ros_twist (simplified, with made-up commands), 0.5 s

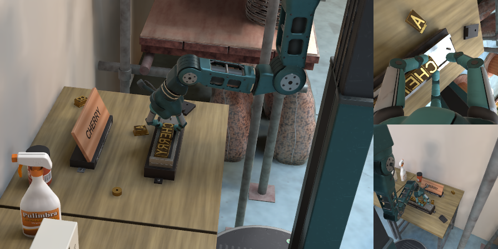R 375 -33 826, -2 -46 -88, -86 -43 25, 42, tips 0 -27 152, 29 17 152, -24 14 154. Camera 227 1406 1791, 5 -83 -56, -99 -11 6

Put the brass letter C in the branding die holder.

twist: {linear: {x: 0.001, y: 0.006, z: 0.000}, angular: {x: 0.00, y: 0.00, z: 0.00}}
gripper: {position: 0.028}
thumb: {thumb_x: 0.000, thumb_y: -0.012, thumb_z: 0.013}
index: {index_x: 0.000, index_y: 0.000, index_z: 0.000}
middle: {middle_x: -0.010, middle_y: 0.007, middle_z: 0.002}
